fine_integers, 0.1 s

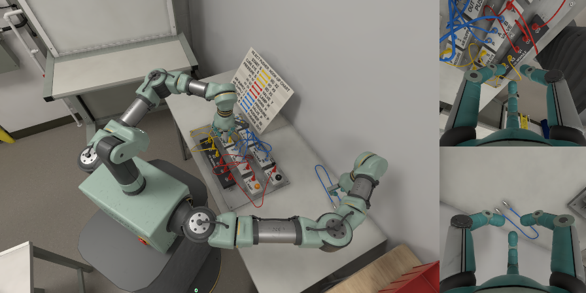R 495 -587 134, 0 0 -100, 52 86 0, 29, tips 0 -23 132, 20 11 132, -19 11 133. L 444 -61 231, 0 0 -100, -82 -57 0, 29, tips 0 23 147, 20 -11 146, -19 -12 147. Base. Camera -100 -365 1044, 49 29 -82, 52 -86 0
49522,-58699,13357,-8446,-30240,56,2896,0,-2282,13204,1979,1098,13239,-1888,1127,13269,44435,-6099,23058,27861,-14480,75,2943,0,2272,14682,1957,-1137,14635,-1947,-1185,14689,0,0,0

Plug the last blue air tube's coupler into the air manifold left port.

49303,-58916,13363,-8444,-30265,-4,2890,0,-2258,13201,1972,1090,13246,-1907,1146,13283,44169,-6360,23167,27895,-14496,103,2950,0,2265,14679,1962,-1151,14631,-1912,-1175,14678,-3094,-3788,614
